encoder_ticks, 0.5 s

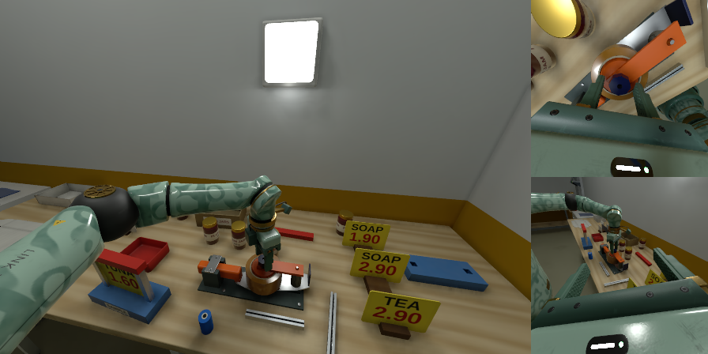R joints -3 48 49 133 -80 84 -73, 359 -298 1152, 49 86 -14, 85 -44 28, 110. L joints 101 21 -98 81 -117 98 -24, 549 89 926, 0 -1 -100, -81 -59 1, 50. Torso joints 289. Base. Camera 177 16 1357, 89 16 -42, 18 -98 0
2011,2591,2607,3559,1138,3003,1220,110,3195,2283,929,2970,715,3166,1774,50,289,0,0,2048

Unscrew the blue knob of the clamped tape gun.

2011,2591,2607,3559,1138,3003,1220,110,3241,2271,858,2964,796,3108,1076,50,289,0,0,2048
